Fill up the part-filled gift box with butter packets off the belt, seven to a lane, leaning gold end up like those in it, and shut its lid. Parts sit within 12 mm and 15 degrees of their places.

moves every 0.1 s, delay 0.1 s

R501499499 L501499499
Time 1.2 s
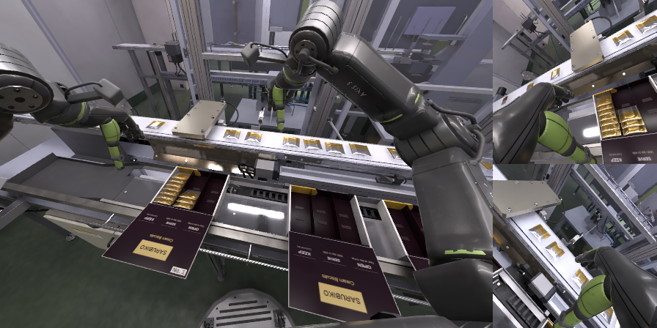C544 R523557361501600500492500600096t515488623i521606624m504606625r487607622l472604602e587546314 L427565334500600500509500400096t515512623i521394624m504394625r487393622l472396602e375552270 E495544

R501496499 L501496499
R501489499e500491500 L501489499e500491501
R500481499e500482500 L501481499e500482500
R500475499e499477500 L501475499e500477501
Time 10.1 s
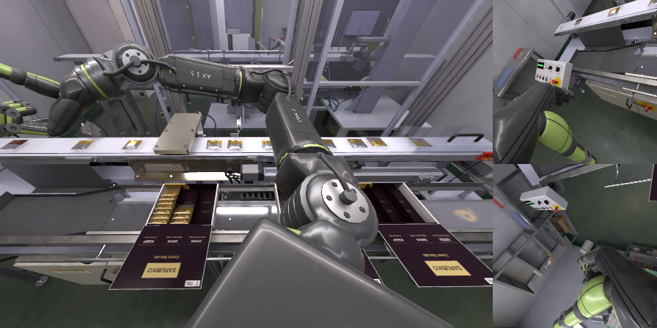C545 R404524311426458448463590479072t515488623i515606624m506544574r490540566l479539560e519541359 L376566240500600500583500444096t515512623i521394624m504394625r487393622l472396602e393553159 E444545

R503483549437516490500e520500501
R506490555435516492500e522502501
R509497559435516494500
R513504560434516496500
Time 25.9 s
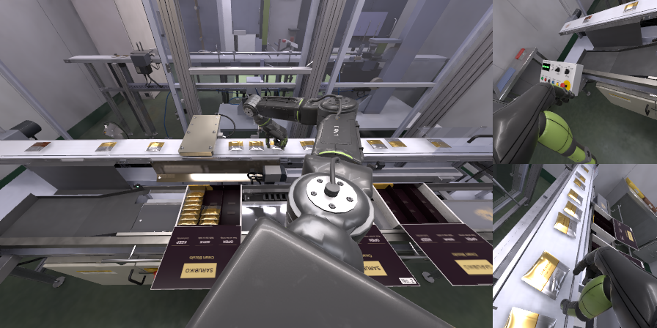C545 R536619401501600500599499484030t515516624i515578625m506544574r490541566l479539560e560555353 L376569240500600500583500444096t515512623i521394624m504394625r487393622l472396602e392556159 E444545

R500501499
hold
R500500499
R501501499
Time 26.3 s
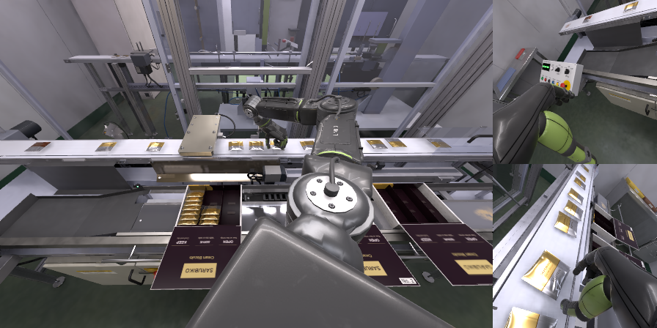C545 R536620401501600500599499484030t515516624i515578625m506544574r490541566l479539560e560555353 L376569240500600500583500444096t515512623i521394624m504394625r487393622l472396602e392556159 E444545

R501501498
R500501498
R500501499
hold
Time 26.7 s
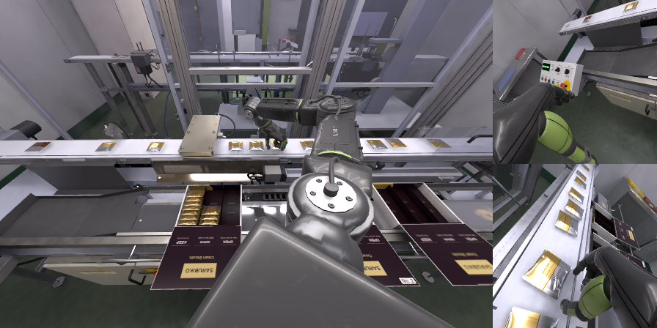C545 R536621401501600500599499484030t515516624i515578625m506544574r490541566l479539560e560555353 L376569240500600500583500444096t515512623i521394624m504394625r487393622l472396602e392556159 E444545

R501500499
R501501498
R500501498
R500501499
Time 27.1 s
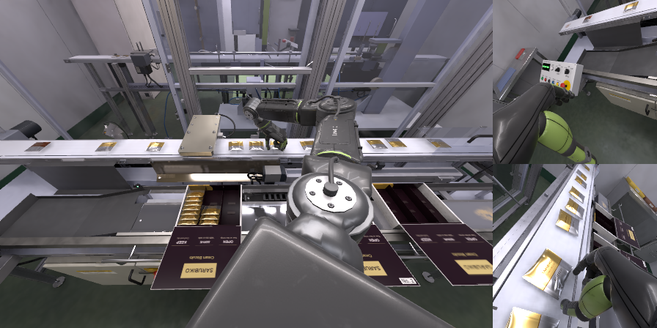C545 R536622401501600500599499484030t515516624i515578625m506544574r490541566l479539560e560555353 L376569240500600500583500444096t515512623i521394624m504394625r487393622l472396602e392556159 E444545

hold
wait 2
R501498498500501500500
R503499497500503500500
R504499496501505500500
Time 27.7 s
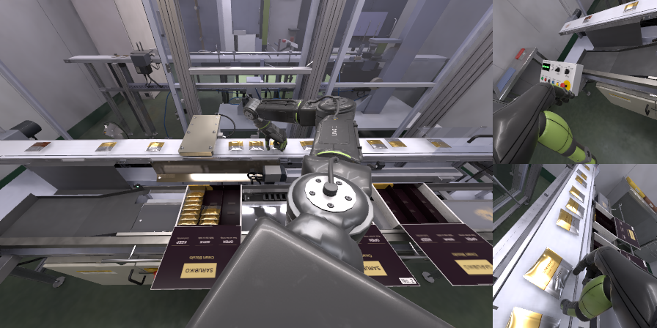C545 R536622401501600500599499484030t515516624i515578625m506544574r490541566l479539560e560555353 L376569240500600500583500444096t515512623i521394624m504394625r487393622l472396602e392556159 E444545

R503500496
R501500498500501500500
R500501499
R500501499
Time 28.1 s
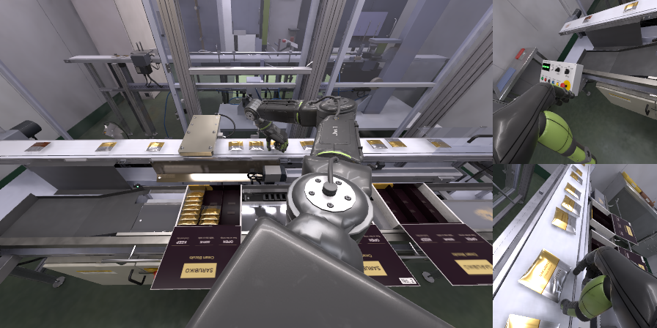C545 R537623400501600500598499479030t515516624i515578625m506544574r490541566l479539560e560555353 L376569240500600500583500444096t515512623i521394624m504394625r487393622l472396602e392556159 E444545

R500501498
R500498499
R501498499
hold
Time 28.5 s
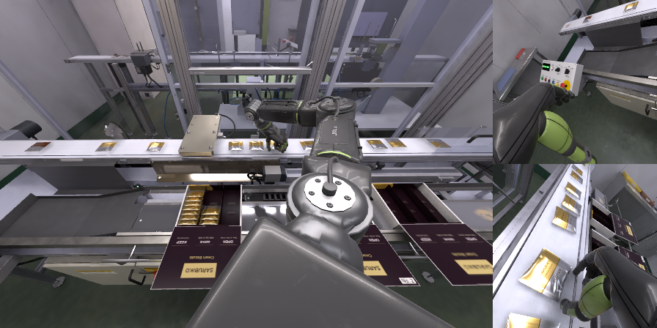C545 R537623400501600500598499479030t516516624i515578625m506544574r490541566l479539560e560555353 L376569240500600500583500444096t515512623i521394624m504394625r487393622l472396602e392556159 E444545

hold
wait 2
R501497498
R501496498
R501497499
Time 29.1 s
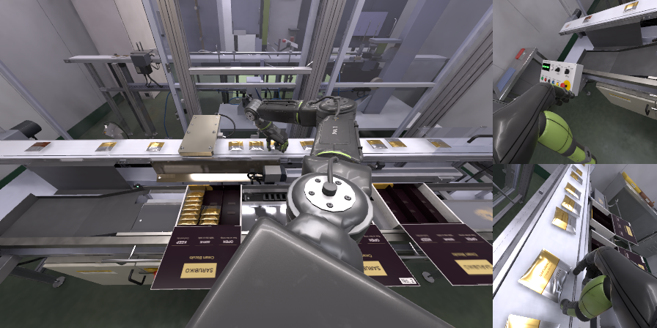C545 R537623400502600500598498479030t515516624i515578625m506544574r490541566l479539560e560555353 L376569240500600500583500444096t515512623i521394624m504394625r487393622l472396602e392556159 E444545

R501500501
R502501504500499500500
R503500507500496500500
R504498513500493500500
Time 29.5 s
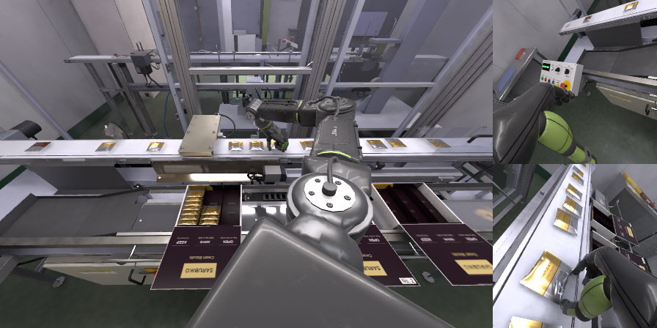C545 R537623401501600500598499480030t515516624i515578625m506544574r490541566l479539560e560555353 L376569240500600500583500444096t515512623i521394624m504394625r487393622l472396602e392556159 E444545

R506498518500491500500
R506499521500490500500
R506499520501490500500
R504498514501493500500
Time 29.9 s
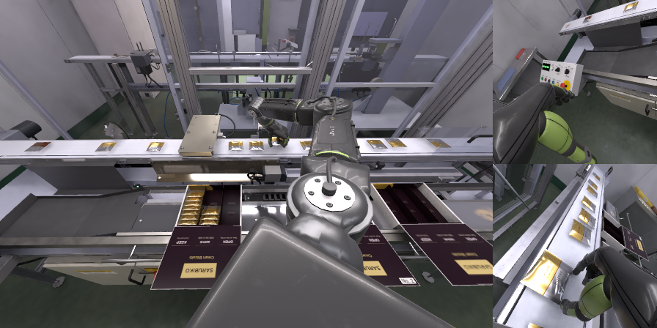C545 R540623409501600499600499492030t515516624i515578625m506544574r490541566l479539560e558556354 L376569240500600500583500444096t515512623i521394624m504394625r487393622l472396602e392556159 E444545

R503498508501496500500
R501500502
R501502499500499500500
hold
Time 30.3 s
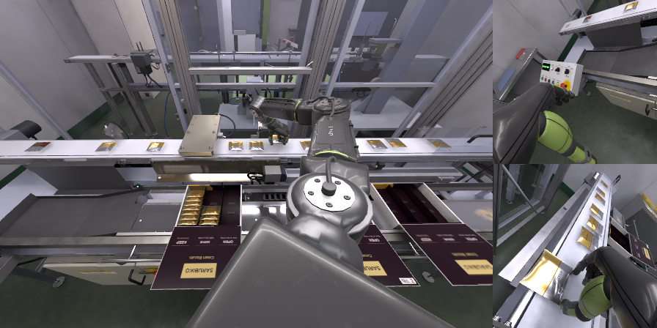C545 R541623413501600500600499499030t515516624i515578625m506544574r490541566l479539560e557556354 L376569240500600500583500444096t515512623i521394624m504394625r487393622l472396602e392556159 E444545

hold
hold
R500497498t499486500i500512500
R501493497500500500500t499478499i500517500
R501490501t499482499
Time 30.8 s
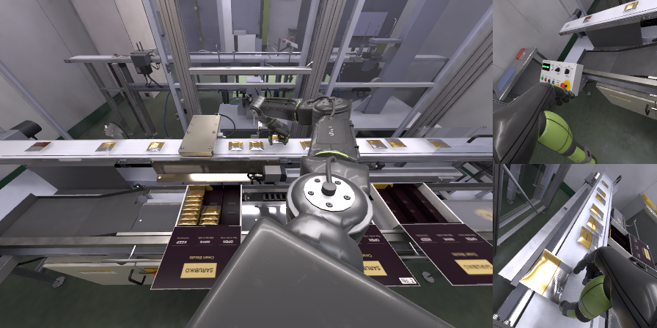C545 R541623413501600500600499500040t515509625i515584625m506544574r490541566l479539560e558556354 L376569240500600500583500444096t515512623i521394624m504394625r487393622l472396602e392556159 E444545

R500489505t500493500
R499492511t501501500
R500495518
R500498522t500502500
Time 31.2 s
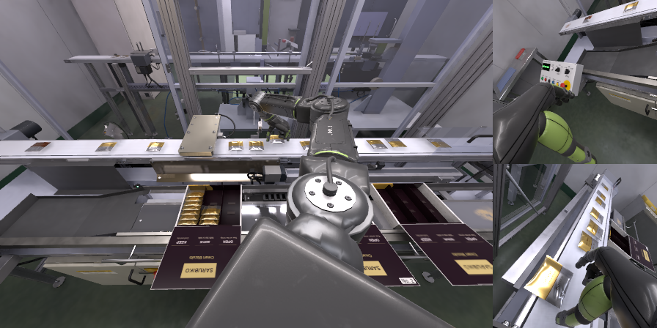C545 R541620417501600500600499500056t515498624i515594625m506544574r490541566l479539560e556556355 L376569240500600500583500444096t515512623i521394624m504394625r487393622l472396602e392556159 E444545

R500499523
R500500520
R500500517
R500500511
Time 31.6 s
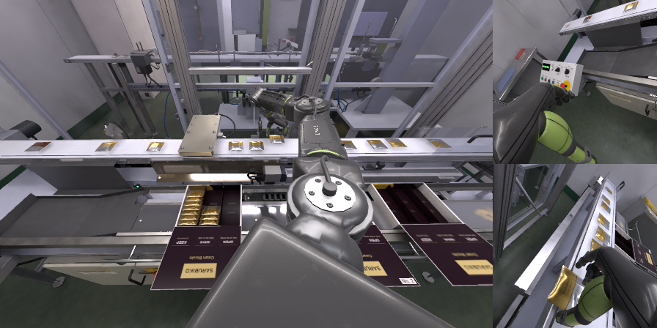C545 R541620427501600499600499500055t515499624i515594625m506544574r490541566l479539560e546557357 L376569240500600500583500444096t515512623i521394624m504394625r487393622l472396602e392556159 E444545

R500499506
R500499502
hold
hold
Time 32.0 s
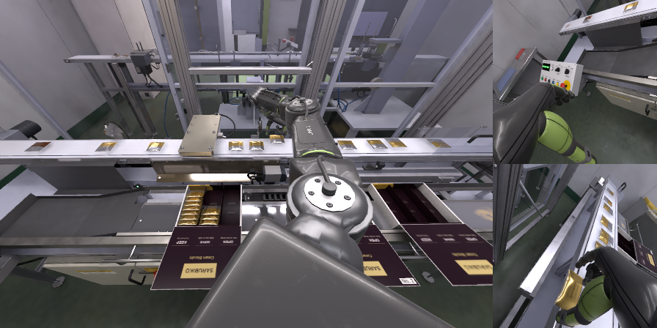C545 R541620430501600500600499500055t515499624i515594625m506544574r490541566l479539560e540559359 L376569240500600500583500444096t515512623i521394624m504394625r487393622l472396602e392556159 E444545

hold
R501501500500502499500e494507500 Le498505504
R502503500500503499500
R501506499
R501507499
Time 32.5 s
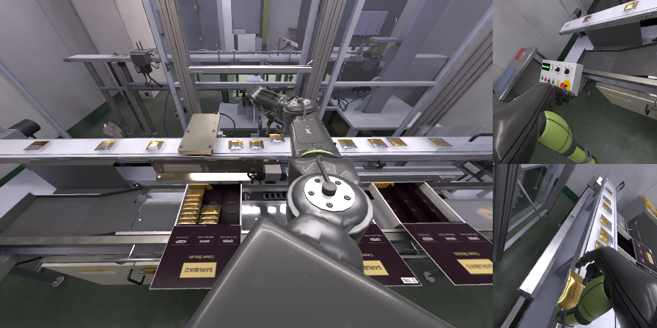C545 R541620430502600500600498498055t515499624i515594625m506544574r490541566l479539560e539559359 L376567240500600500583499444096t515512623i521394624m504394625r487393622l472396602e392555160 E444545

R500506499
R500502499
hold
hold
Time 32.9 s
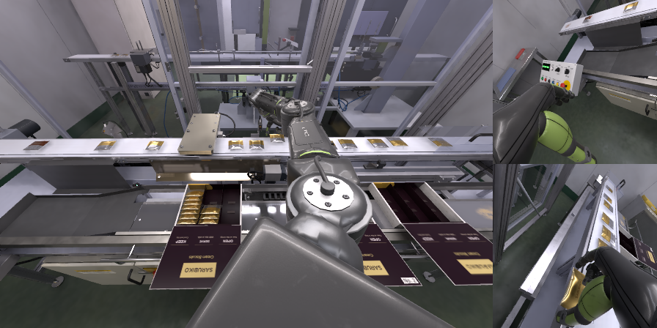C545 R541622430502600500600498497055t515499624i515594625m506544574r490541566l479539560e537560359 L376567240500600500583500444096t515512623i521394624m504394625r487393622l472396602e392555160 E444545

Rt500507500i500494500
hold
Rt500507500i500494500
Rt500506500i500494500
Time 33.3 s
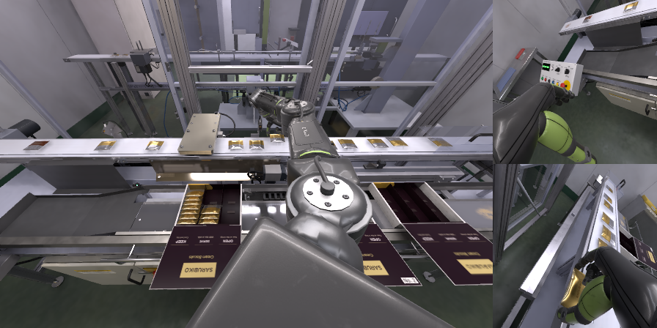C545 R541622430502600500600498497047t515504624i515589625m506544574r490541566l479539560e538560359 L376567240500600500583500444096t515512623i521394624m504394625r487393622l472396602e392555160 E444545

Rm500500499l500501499
Rm500500497r500500497l500501498
Rl501500497
R500496499m500500497r500500497l501500497
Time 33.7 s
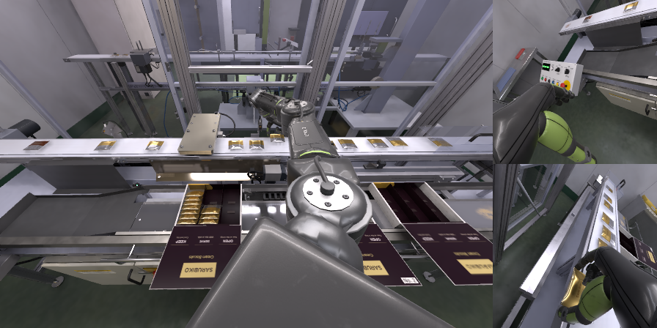C545 R541622430502600500600498497045t515505624i515588625m506544573r490541565l478539559e538560359 L376567240500600500583500444096t515512623i521394624m504394625r487393622l472396602e392555160 E444545

R500492498m500500497r500500497
R500486493500499500500
R500482487500498500500
R501482481500498500500
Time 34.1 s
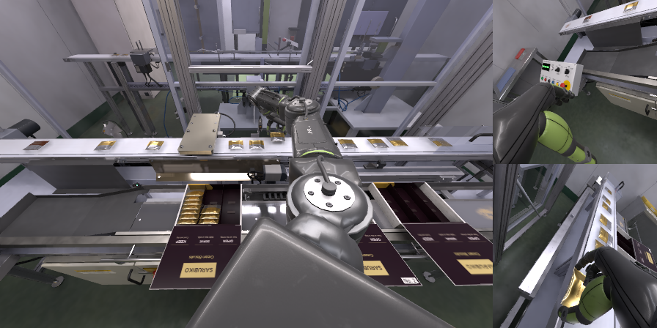C545 R541619429502600500600498498045t515506624i515588625m506544569r490540561l479539556e540559359 L376567240500600500583499444096t515512623i521394624m504394625r487393622l472396602e392555159 E444545

R500486479
R500492486
R500496494
hold
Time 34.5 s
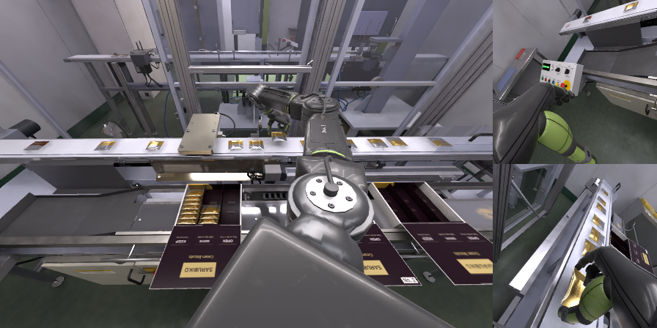C545 R541614423502600500600498500045t515506624i515588625m506544569r490540561l479539556e550556357 L376567240500600500583500444096t515512623i521394624m504394625r487393622l472396602e392555160 E444545

hold
R500494487501495500500
R500489473502490501500
R499485461503484501500
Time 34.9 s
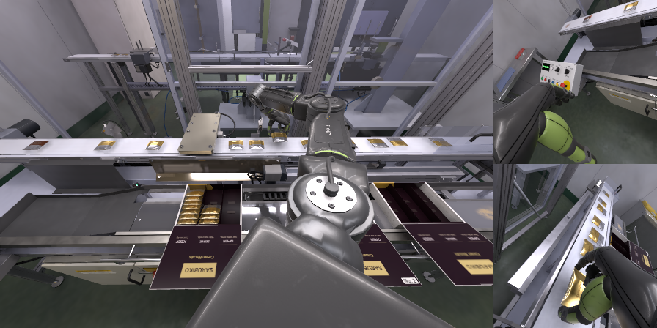C545 R541613419502600501600498505045t515506624i515588625m506544569r490540561l479539556e554555355 L376567240500600500583499444096t515512623i521394624m504394625r487393622l472396602e392555159 E444545

R496483455503479501500
R487485459501473502500
R474489469498467502500
R464492476496463501500
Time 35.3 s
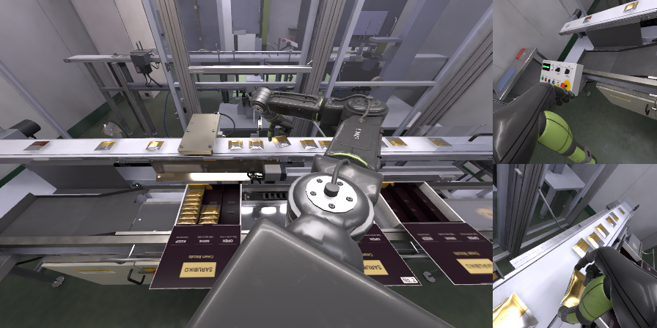C545 R536607403499600504592500539045t515506624i515588625m506544569r490540561l479539556e572552346 L375567240500600500583500444096t515512623i521394624m504394625r487393622l472396602e391555160 E444545

R461493480495462501500e507501496
R461493481496461501500e505502497
R462493480496462501500e504501498
R463493480496462501500e503500498
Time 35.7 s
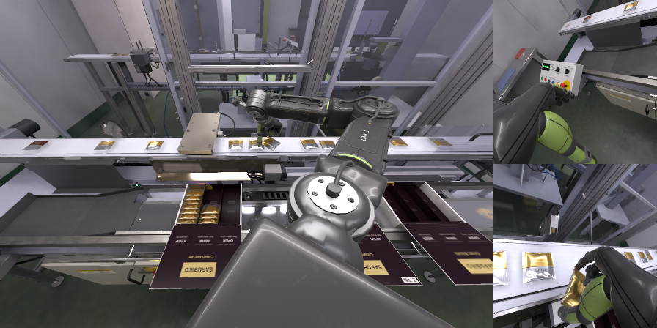C545 R520605394498600497556504583045t515506624i515588625m506544569r490540561l479539556e576552343 L376567240500600500583499444096t515512623i521394624m504394625r487393622l472396602e392555160 E444545

R462493480496461501500e501501499
R462496478496462503500
R462503474495463506500
R465510471494463508500
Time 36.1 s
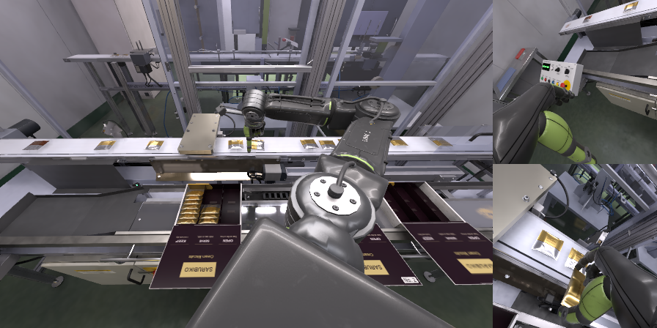C545 R503603385499599489502511599045t515506624i515588625m506544569r490540561l479539556e576552343 L376566240500600500583500444096t515512623i521394624m504394625r487393622l472396602e392555160 E444545

R466515467492463509500
R466517465492464510500
R465518464492464511500
R465519464491464511500
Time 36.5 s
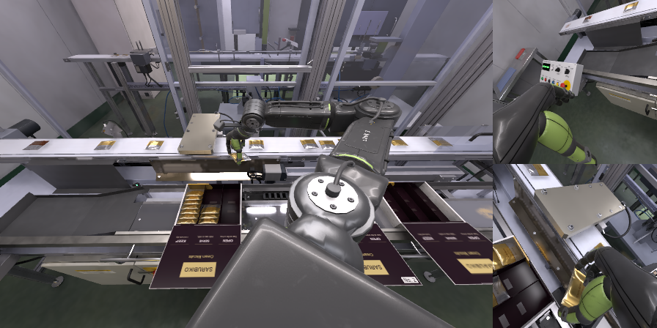C545 R487610370495597477447517583045t515506624i515588625m506544569r490540561l479539556e577552343 L376566240500600500583500444096t515512623i521394624m504394625r487393622l472396602e392555160 E444545

R465519465491464511500
R464520465491465511500
R464520465491465511500
R471525469488468511500
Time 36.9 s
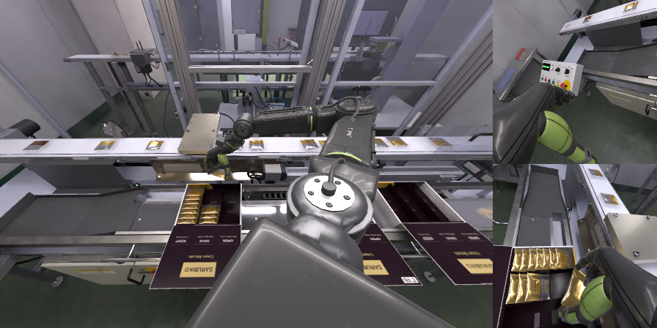C545 R472618355497592462410514542045t515506624i515588625m506544569r490540561l479539556e569553348 L376566240500600500583500444096t515512623i521394624m504394625r487393622l472396602e392555160 E444545

R482531476482475511500
R490535482478481511500
R495532488479487509500
R499525492484492507500
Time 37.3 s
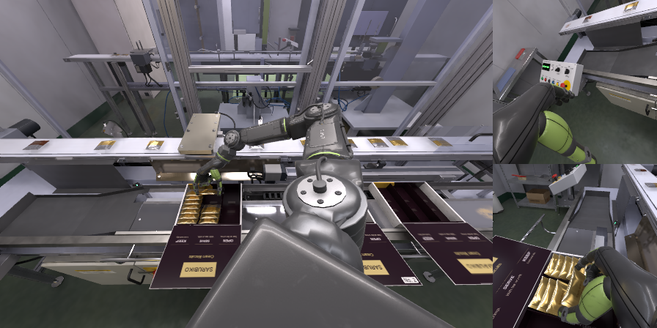C545 R464631345500579438400504505045t515506624i515588625m506544569r490540561l479539556e554560355 L376567240500600500583500444096t515512623i521394624m504394625r487393622l472396602e392555160 E444545

R501513495491496504500
hold
hold
hold
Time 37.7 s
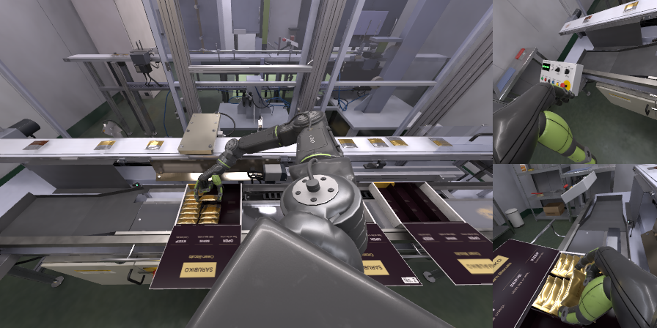C545 R464635343500571430400499499045t515506624i515588625m506544569r490540561l479539556e548566356 L376566240500600500583500444096t515512623i521394624m504394625r487393622l472396602e392555160 E444545

R504507500
R507514500
R505515500t500506501i500494501m500500499r500501499l500501499
R502511499
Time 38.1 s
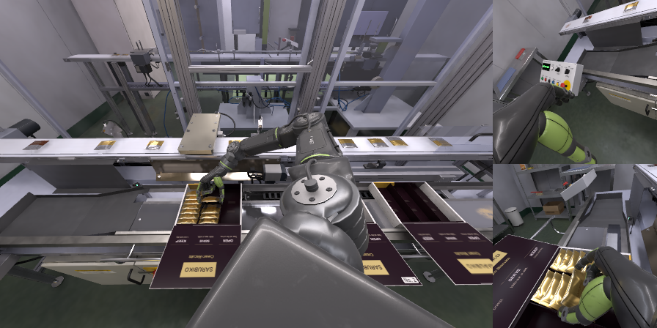C545 R466639343500571430400499499045t515506624i515588625m506544569r490540561l479539556e548568356 L376566240500600500583500444096t515512623i521394624m504394625r487393622l472396602e392555160 E444545

R500507499501500500500
R500503499t500504500i500496500
Rt500501500i500499500
Rt500499500i500501500
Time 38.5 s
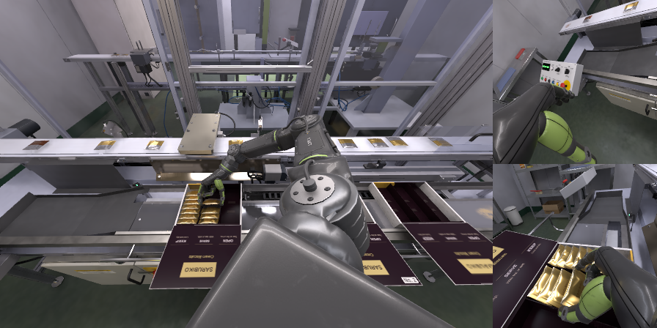C545 R466643343500572430400499500045t515506625i515587626m506544568r490541560l479540555e547569356 L376567240500600500583500444096t515512623i521394624m504394625r487393622l472396602e392555160 E444545

Rt500497500i500503500
Rt500496500i500504500
hold
Ri500502500m500500502r500500502l500500502
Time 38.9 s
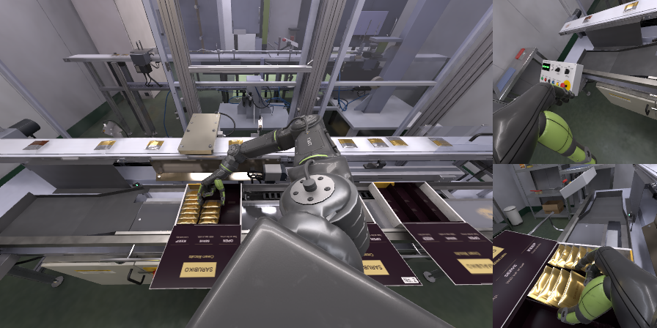C545 R466643343500572430400499500050t515503625i515591626m506544568r490541560l479540555e547569356 L376566240500600500583500444096t515512623i521394624m504394625r487393622l472396602e392555160 E444545

R501493499m500500504r500499503l500499503
R501486500502501500500m500500505r500499504l500498503
R500477505511503497500l500499503
R500471510520506494500m500500502r500500502
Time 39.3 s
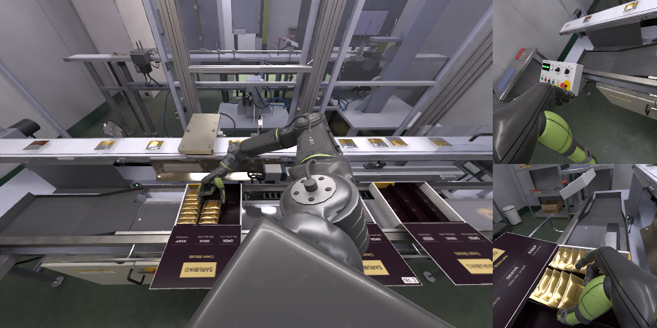C545 R466639343500574433400500501051t515502625i515592626m506544573r491540564l479539558e549568356 L376567240500600500583500444096t515512623i521394624m504394625r487393622l472396602e392555160 E444545

R500471512521508495500m500500501r500500502
R500477512516508496500
R500487508509505498500
hold
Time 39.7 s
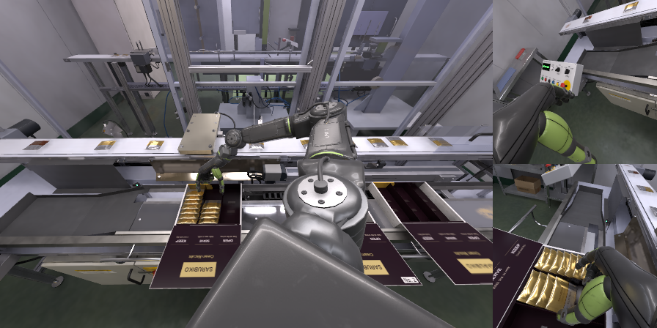C545 R466629350500589454401506512051t515502625i515592626m506544574r491540566l478539559e557559354 L376566240500600500583500444096t515512623i521394624m504394625r487393622l472396602e392555160 E444545

hold
hold
hold
hold
hold
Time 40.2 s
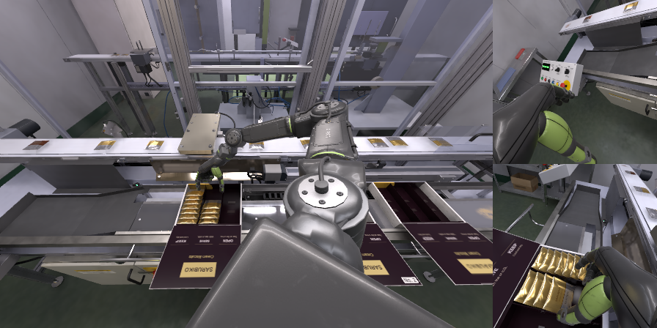C545 R466629350500589455401506513051t515502625i515592626m506544574r491540566l478539559e558558354 L376567240500600500583500444096t515512623i521394624m504394625r487393622l472396602e392555160 E444545

R501499499
hold
R501499499
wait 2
R501490504502507496500t500511500i500489500
R502481509504515493500
R507474515507523491500t500510500i500490500
